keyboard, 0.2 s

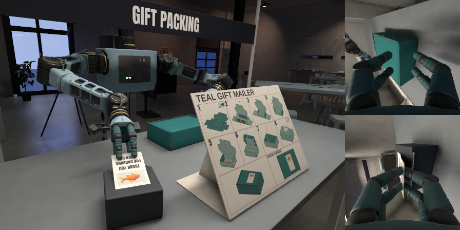R -109 247 503, 31 39 -87, -13 92 37, 0, tips 19 -4 129, 19 5 130, -19 4 130, -19 -5 129. L 148 250 1040, -61 62 -50, 48 79 39, 38, tips 18 27 131, 19 -27 131, -19 -27 131, -19 27 131. Base. Camera 349, 1 26 97, 100 -3 0

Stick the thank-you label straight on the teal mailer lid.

R> d3 r26 s10 i3 j1 L> x1
